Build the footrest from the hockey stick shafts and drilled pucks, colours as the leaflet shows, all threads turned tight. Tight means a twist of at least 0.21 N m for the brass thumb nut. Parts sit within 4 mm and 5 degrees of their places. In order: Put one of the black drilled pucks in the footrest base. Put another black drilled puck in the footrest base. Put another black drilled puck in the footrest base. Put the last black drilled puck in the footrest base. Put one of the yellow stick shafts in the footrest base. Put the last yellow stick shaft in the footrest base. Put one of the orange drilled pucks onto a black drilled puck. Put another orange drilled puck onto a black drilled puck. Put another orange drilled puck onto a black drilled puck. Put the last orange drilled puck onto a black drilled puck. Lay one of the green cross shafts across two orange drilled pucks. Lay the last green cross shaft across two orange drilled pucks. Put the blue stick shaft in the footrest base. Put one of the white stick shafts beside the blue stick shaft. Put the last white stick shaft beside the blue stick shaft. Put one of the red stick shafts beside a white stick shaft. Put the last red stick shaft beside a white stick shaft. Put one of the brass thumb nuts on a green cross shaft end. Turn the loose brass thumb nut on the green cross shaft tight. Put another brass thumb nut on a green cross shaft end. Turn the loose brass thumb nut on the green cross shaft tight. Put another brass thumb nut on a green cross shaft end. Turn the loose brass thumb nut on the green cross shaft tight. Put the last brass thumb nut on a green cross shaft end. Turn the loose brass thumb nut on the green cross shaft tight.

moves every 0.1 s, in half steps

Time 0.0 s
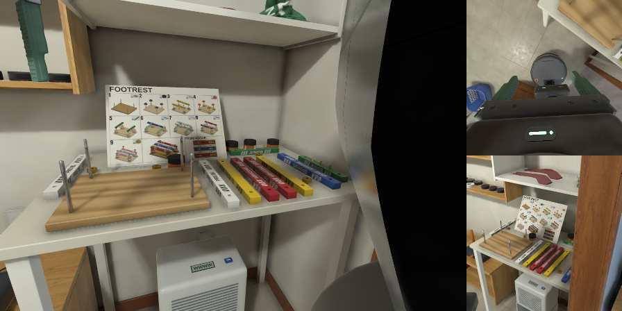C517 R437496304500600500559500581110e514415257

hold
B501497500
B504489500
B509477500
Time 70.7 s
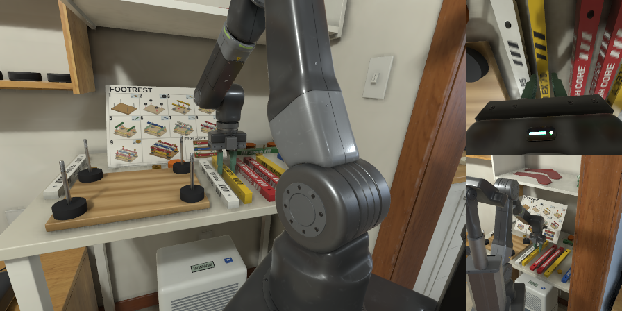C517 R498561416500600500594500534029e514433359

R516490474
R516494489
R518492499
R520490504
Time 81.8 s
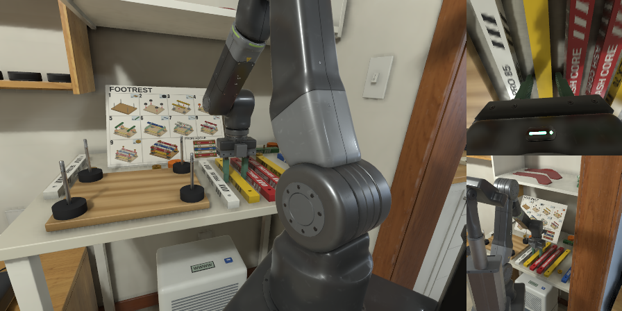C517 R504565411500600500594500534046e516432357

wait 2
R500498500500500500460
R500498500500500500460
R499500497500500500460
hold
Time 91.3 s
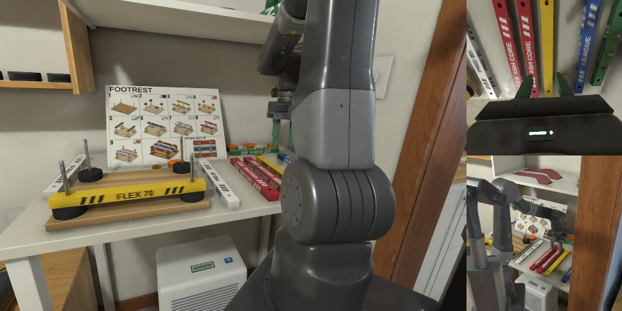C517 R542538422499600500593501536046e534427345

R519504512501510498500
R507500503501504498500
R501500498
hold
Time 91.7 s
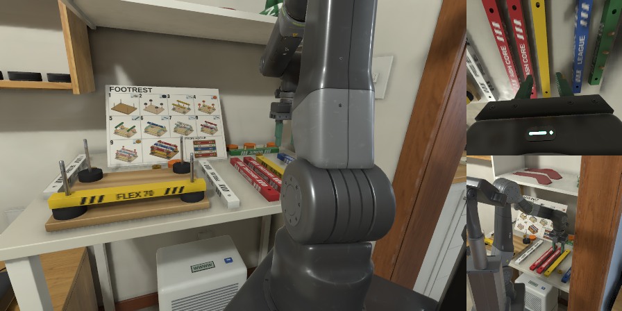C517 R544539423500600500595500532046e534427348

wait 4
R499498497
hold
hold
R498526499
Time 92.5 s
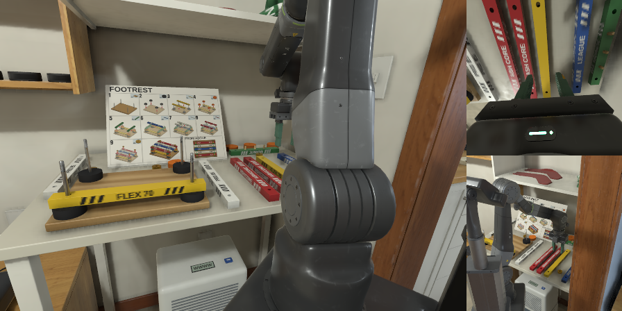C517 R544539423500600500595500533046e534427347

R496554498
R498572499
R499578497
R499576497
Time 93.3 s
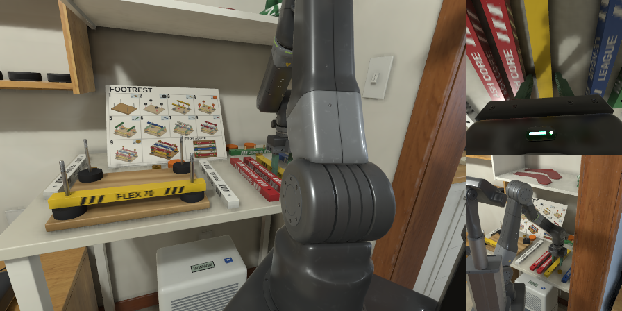C517 R543565423500600500595500533046e532433366

hold
hold
R501498498500500500460
R501498498500500500460
R499500497500500500460
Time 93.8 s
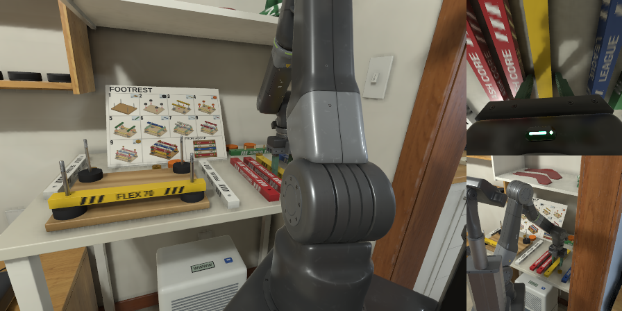C517 R544565423500600500595500533039e532433367

hold
R499498497500500500470
hold
R501496498
R501480498
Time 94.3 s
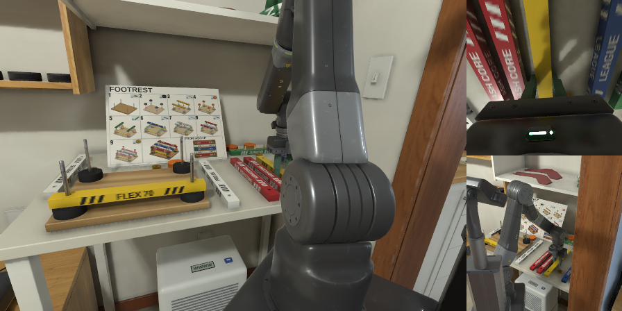C517 R544564423500600500595500533029e532433366

R495460496500498500500
R478440486500484500500
R457428475500468500500
R440430463500456500500
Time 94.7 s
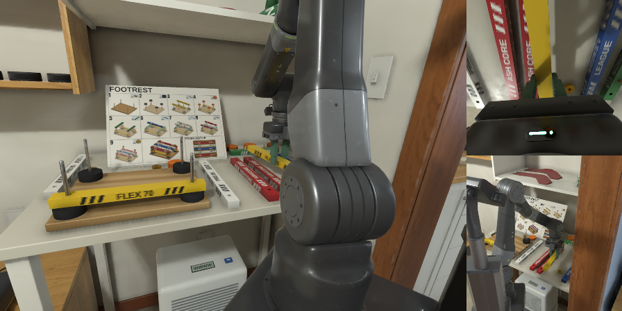C517 R537551419500600500588500548029e532429355

R430438456500450500500
R424440454500446500500
R424438454499444502500
R424440454499444502500
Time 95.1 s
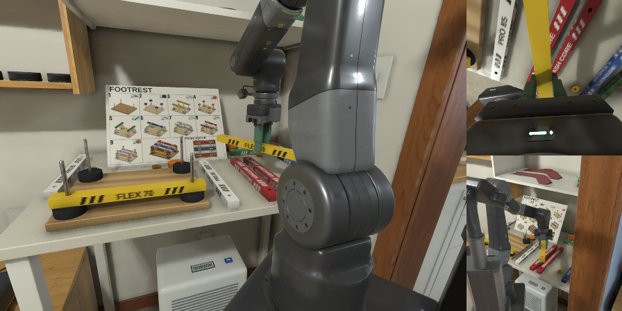C517 R521538409500600500561500579029e531425336

R422442453499444502500
R420446452499444502500
R417456451499444502500
R411474448499444502500
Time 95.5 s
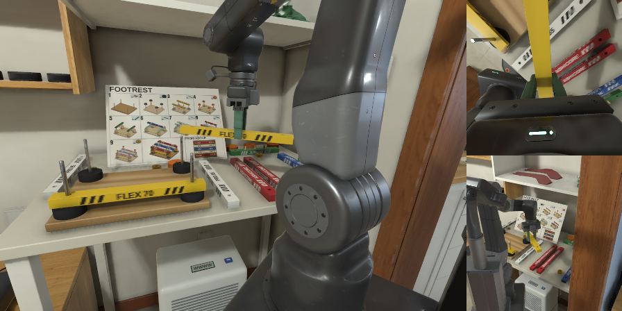C517 R503527398500600500522500597029e536425324

R409488448500446500500
R408498447500446500500
R405502448499446502500
R404504450497450501500
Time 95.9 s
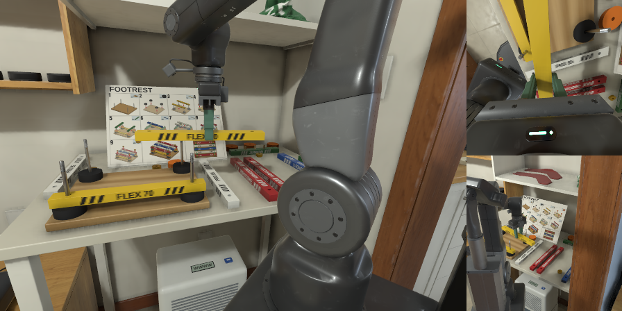C517 R483527386501600501482499598029e536425323

R403504453497458501500
R400504465499476502500
R398504479
R399504506
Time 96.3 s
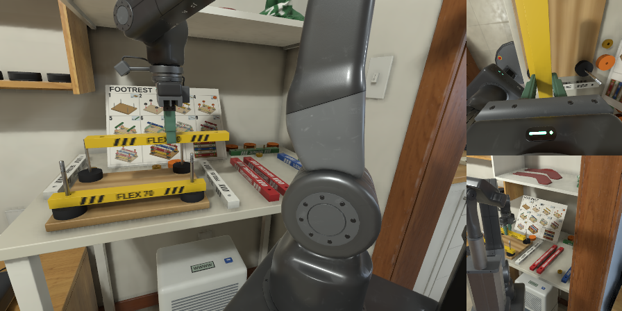C517 R462528380501600500467500594029e527425328

R404504535
R416504562
R431502579
R442502588
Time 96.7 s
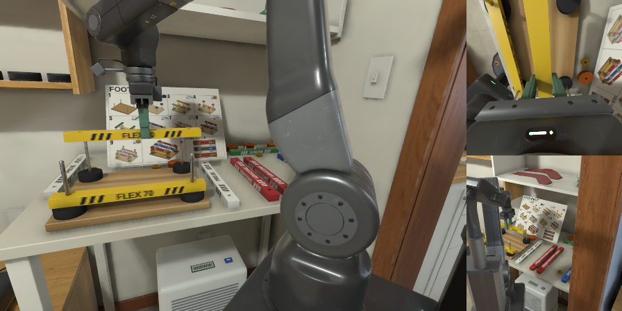C517 R444528394501600500467501595029e509429338

R454500587
R467500571
R481500548
R492498523
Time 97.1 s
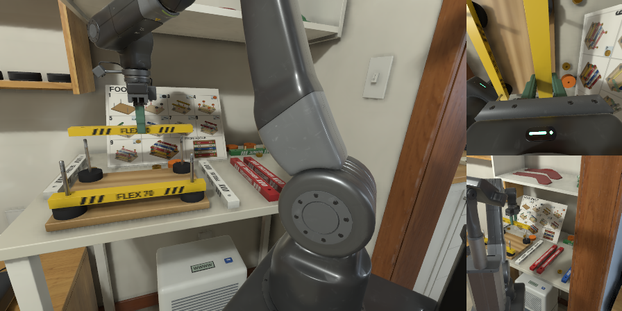C517 R437529408500600500467500595029e499434348

hold
R503498499
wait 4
R503498499
hold
hold
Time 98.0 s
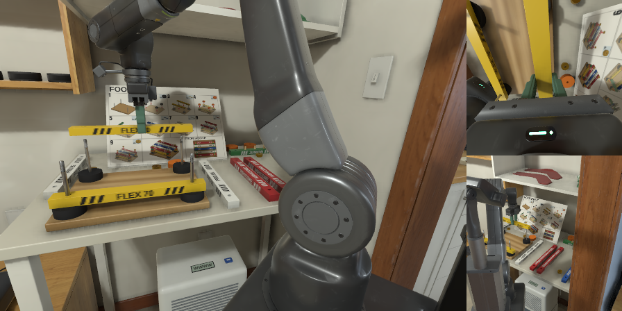C517 R437529408500600500467500595029e498434348

hold
R501502498
R500506496
R500510496
R501514498
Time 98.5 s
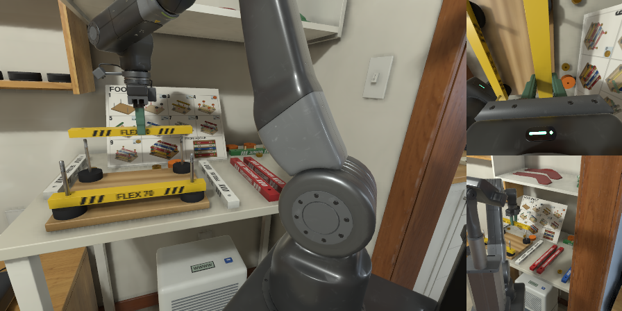C517 R437530407500600500467500595029e498434348

R500518500
R501520498
R503512499
R503502499
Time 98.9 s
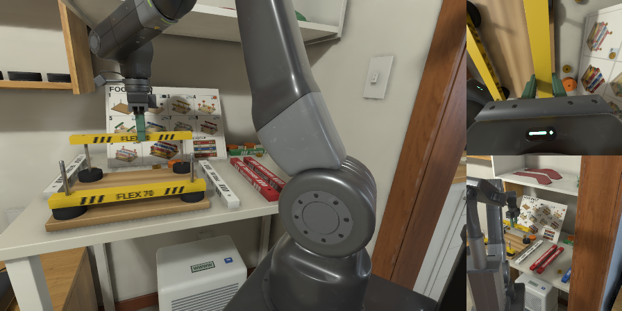C517 R437534408500600500467500595029e497435349

hold
hold
R501516498
R501536498
R501556498
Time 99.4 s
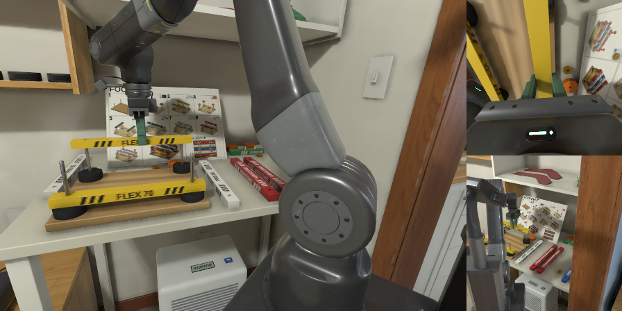C517 R437538408500600500467500595029e495436350

R503566499
R503562499
R503552499
R501536498
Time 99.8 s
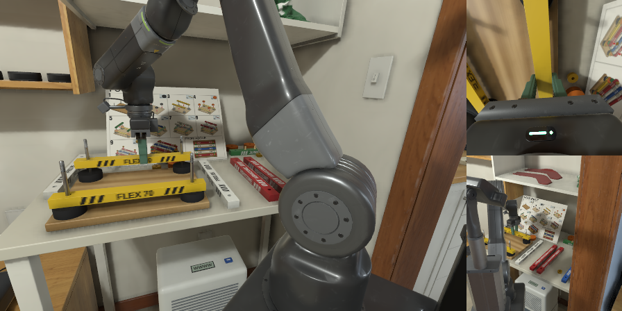C517 R437552408500600500467500595029e490440354

R501522498
hold
R503500499
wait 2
R503500499499500502540
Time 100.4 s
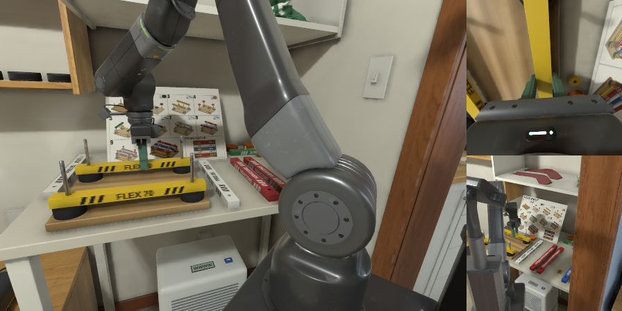C517 R437555407500600500467500595029e488441354

R503500499499500502540
R503500499500500500540
R503500499500500500540
R501500498500500500540
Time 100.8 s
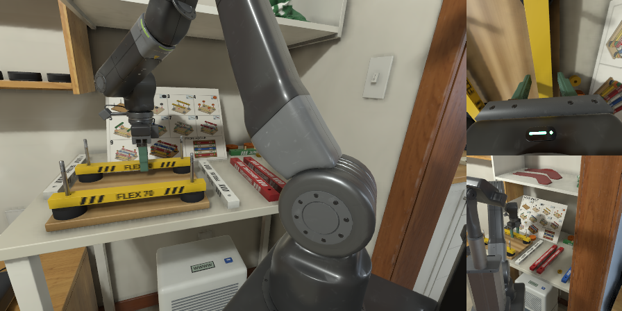C517 R437555407500600500467500595065e489441355

R501498498500500500520
hold
hold
hold
hold
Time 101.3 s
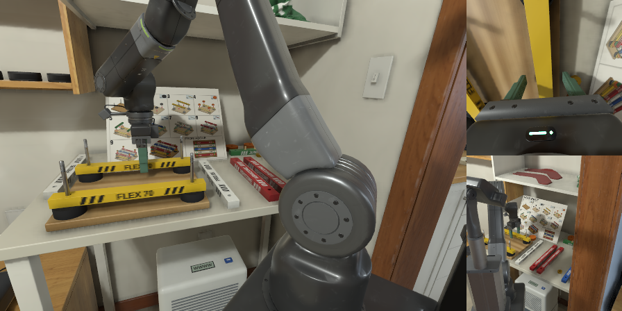C517 R437555407500600500467500595074e489441355

R505488504500510500500
R509468515500528500500
R520456530500546500500
R529458548502558501500
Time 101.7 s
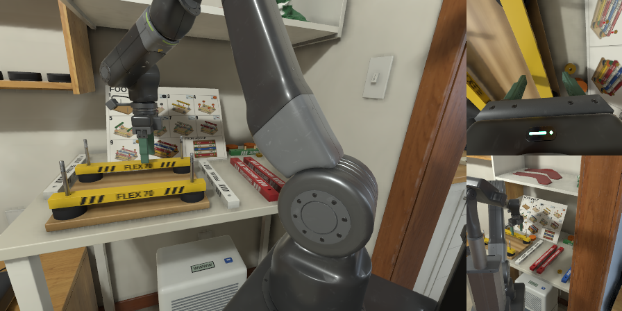C517 R440548412500600500492500600074e491439355

R539472561500566500500
R544488569500568500500
R545500572500566500500
R544504569500564500500
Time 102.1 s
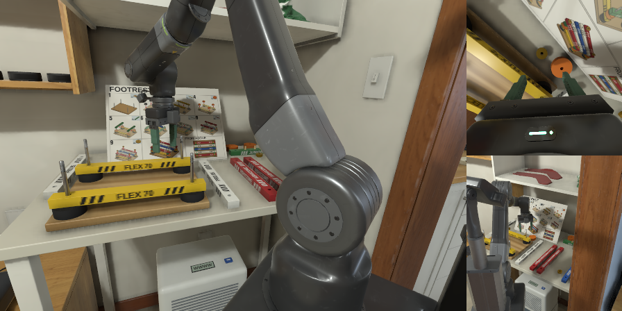C517 R449547428500600499542501591074e494440362

R537504560500556500500
R527504542501540498500
R516502524503522499500
R507500509502510501500
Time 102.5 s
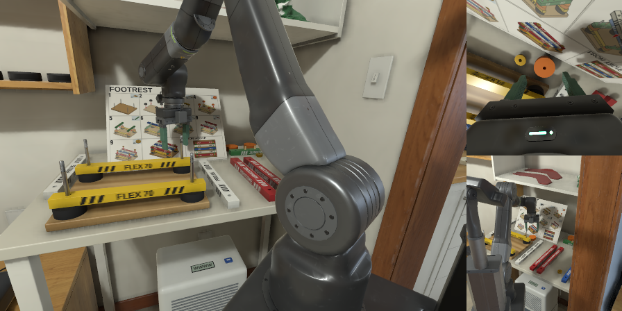C517 R454547437500600500565500576074e495443367

R504498502
hold
hold
hold
R501526498
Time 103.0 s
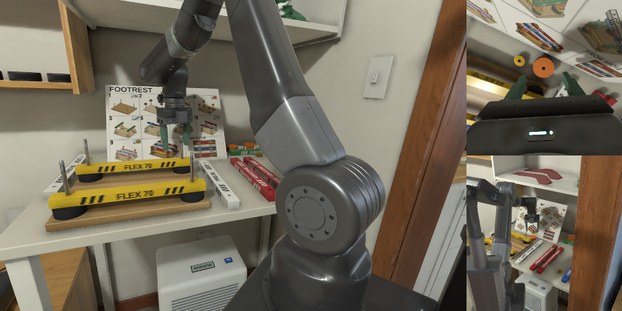C517 R454547437500600500565500576074e495443368

R501554498
R501566498
R501562498
R502548496
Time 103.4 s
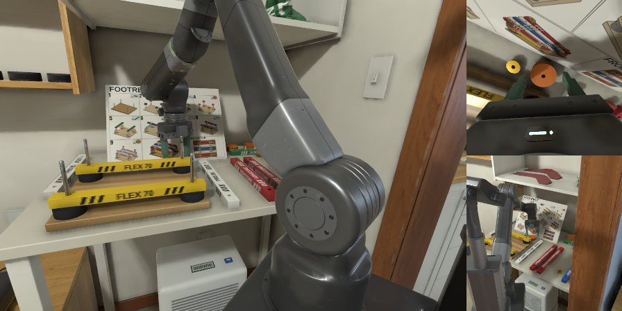C517 R454561437500600500565500576074e491447372

R501530498
R501512498
hold
hold
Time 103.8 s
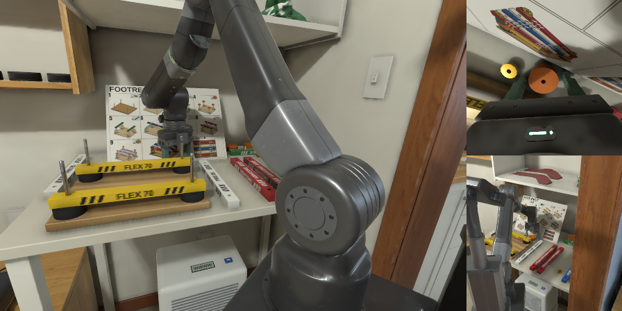C517 R454565437500600500565500576074e490448374

hold
R501498498500500500460
R501498498500500500460
R501498498500500500460
R501498498500500500460
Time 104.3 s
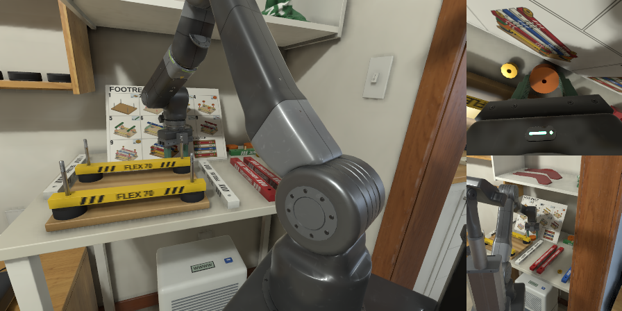C517 R454565437500600500565500576054e490448374

R501498498500500500490
R501498498500500500490
R501496498500500500490
R501482498500500500490
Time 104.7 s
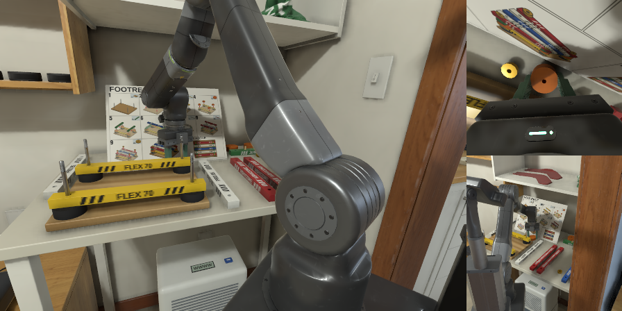C517 R454564437500600500565500576051e490448374

R500462496
R489438480500496500500
R480420461500492500500
R480412450500488500500
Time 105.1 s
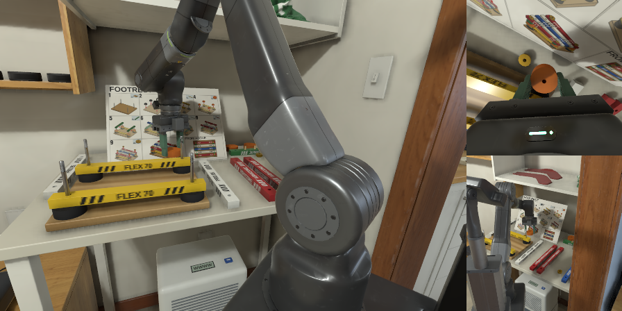C517 R451550431500600500562500579051e493443367

R488410447500486500500
R499410452500486500500
R515412456500484500500
R538428458500482500500
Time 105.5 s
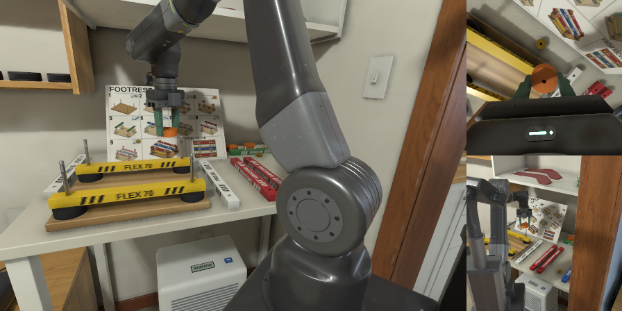C517 R452531421500600500552500585051e502435355

R556450461498482499500
R555480474498486499500
R542506488500490500500
R522510494
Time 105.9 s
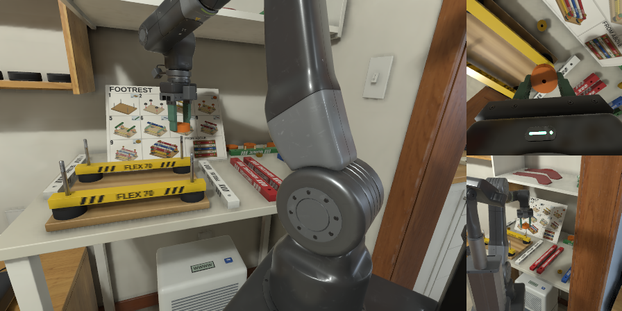C517 R463528417500600500543500590051e511430348

hold
R501498498
hold
hold
R503504499
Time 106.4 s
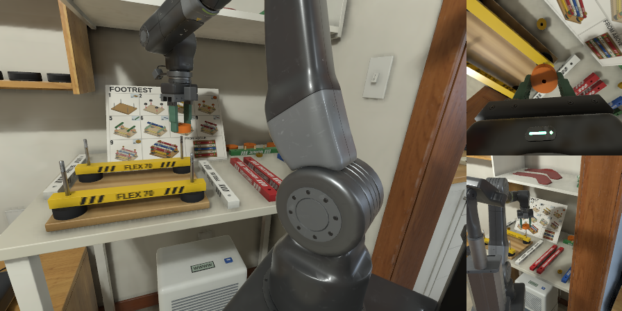C517 R463528416500600500543500590051e511430348

R502508501
R500512500
R501514498
R502516496
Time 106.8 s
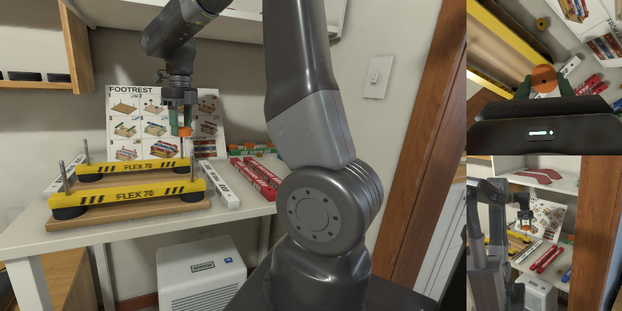C517 R463531417500600500543500590051e510431349

R501516498
R501508498
hold
hold
hold
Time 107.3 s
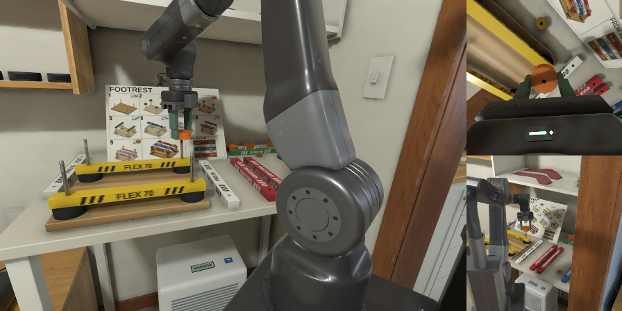C517 R463533417500600500543500590051e510431349

R501520498
R501544498
R501562498
R503568499
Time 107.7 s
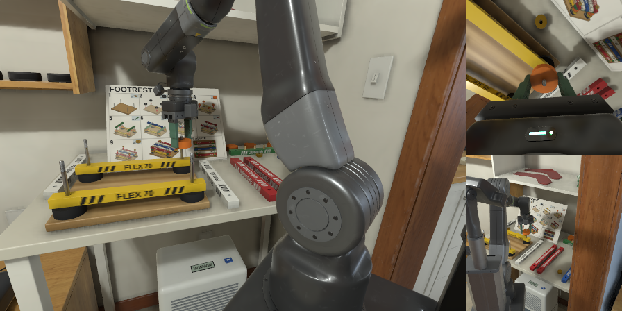C517 R463542417500600500544500590052e506433352

R503552499
R501528498
R502510496
hold
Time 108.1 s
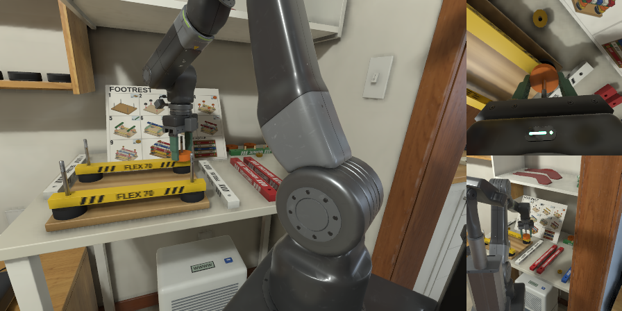C517 R463550417500600500543500590054e503434355

hold
R501500498500500500520
hold
hold
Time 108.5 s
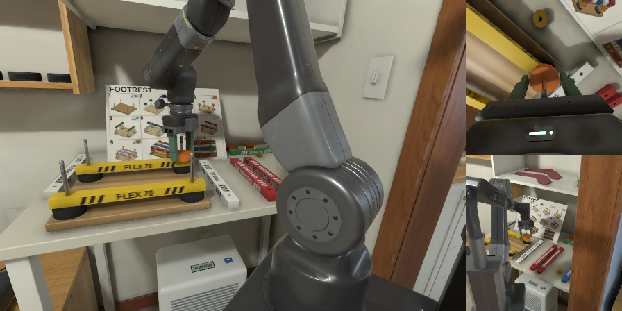C517 R463550417499600500544500590074e503434355

R503500499
R503494499
R501466498
R507440499
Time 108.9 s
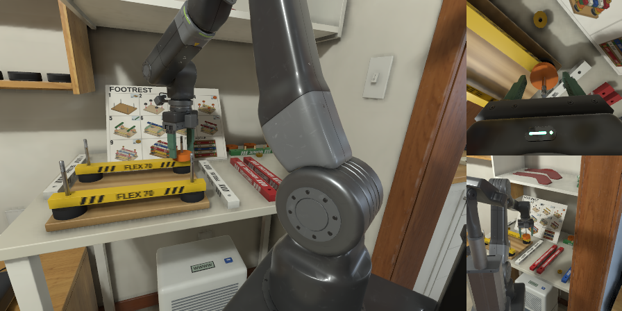C517 R463545417500600500544500590074e505434354

R544452504501502503500
R584482513503504503500
R602498521502506505500
R604502526504506506500
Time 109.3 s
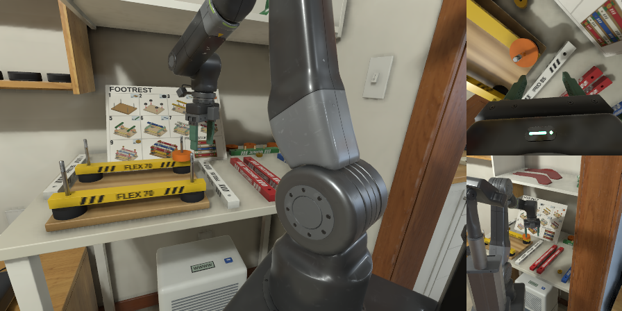C517 R481541420496600502547501588074e514430350

R604506532504506506500
R601506539504508506500
R595506552506508507500
R587506562506508507500
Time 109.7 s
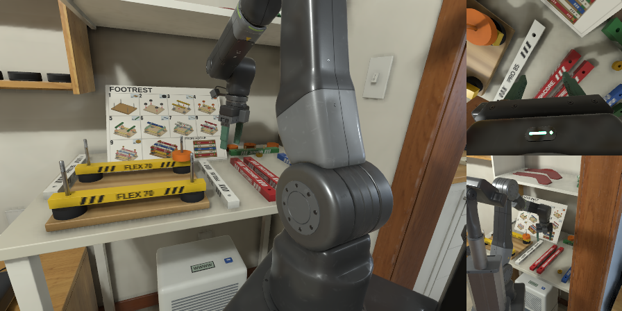C517 R502543431490599505551501586074e522430353

R575508574506508507500
R560508587508510508500
R542506599508510508500
R524506604508508508500
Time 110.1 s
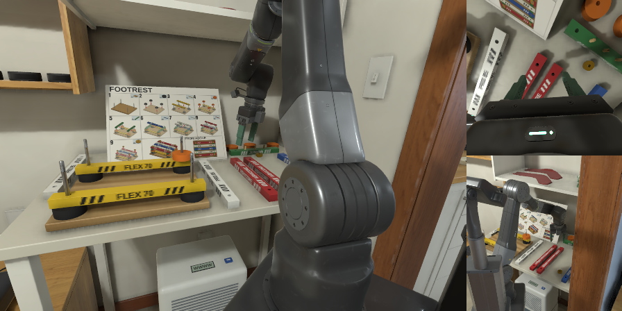C517 R514544451484598510557500582074e525434366

R508506608508508508500
R492506608506508507500
R480504607506508507500
R470504605508508508500
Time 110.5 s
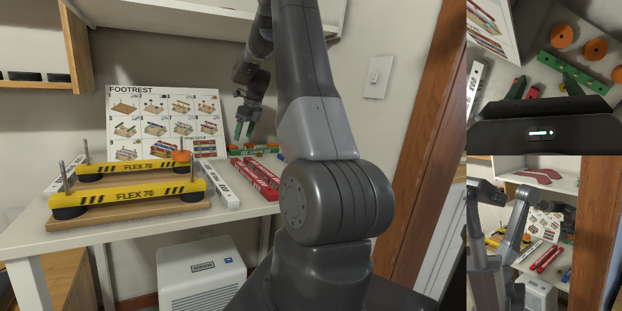C517 R511546476479597515562501578074e524443383

R462504601507508505500
R460502596507506505500
R465500574505504504500
R475500548503502503500
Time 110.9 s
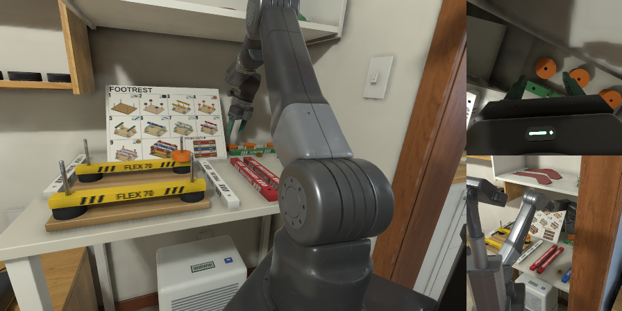C517 R504547495477596519565501576074e520454396

R483498523504502502500
R492498508
hold
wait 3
R500496496
